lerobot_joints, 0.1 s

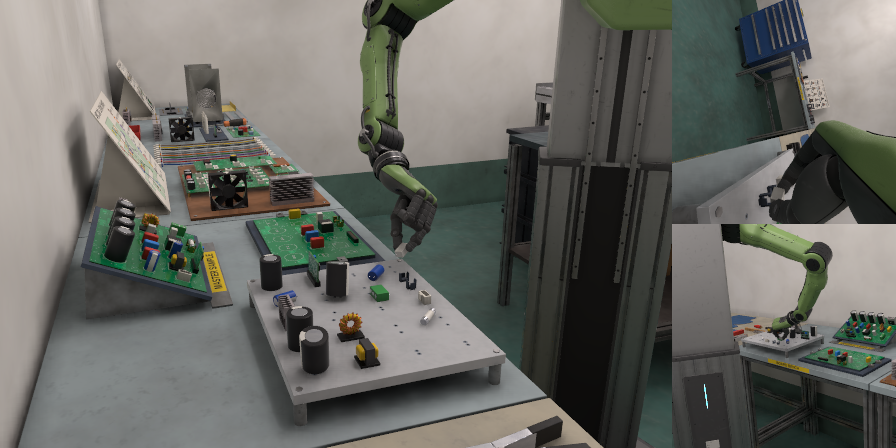R joints -55 54 102 21 -13, 254 -347 48, 63 -12 -77, 40 90 18, 1, tips 15 36 124, 16 59 125, 7 45 62, -10 43 55. Torso joints 833. Base. Camera 1192 -176 414, -90 -28 -33, -29 96 -2
{"j1.pos": -55.2, "j2.pos": 54.5, "j3.pos": 101.7, "j4.pos": 21.3, "j5.pos": -12.8, "grip.pos": 1, "thumb_x.pos": 15.2, "thumb_y.pos": 36.0, "thumb_z.pos": 123.9, "index_x.pos": 15.6, "index_y.pos": 59.2, "index_z.pos": 125.2, "middle_x.pos": 6.7, "middle_y.pos": 45.0, "middle_z.pos": 62.3, "ring_x.pos": -10.0, "ring_y.pos": 43.2, "ring_z.pos": 55.3, "t1.pos": 832.8, "forward.pos": 0.0, "left.pos": 0.0, "turn_left.pos": 0.0}

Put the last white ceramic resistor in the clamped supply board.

{"j1.pos": -56.4, "j2.pos": 59.1, "j3.pos": 98.0, "j4.pos": 27.6, "j5.pos": -1.6, "grip.pos": 0, "thumb_x.pos": 16.9, "thumb_y.pos": 55.8, "thumb_z.pos": 116.4, "index_x.pos": 18.6, "index_y.pos": 41.4, "index_z.pos": 118.1, "middle_x.pos": 6.6, "middle_y.pos": 44.5, "middle_z.pos": 63.0, "ring_x.pos": -9.9, "ring_y.pos": 42.8, "ring_z.pos": 55.6, "t1.pos": 832.8, "forward.pos": -0.2, "left.pos": 0.0, "turn_left.pos": 0.0}
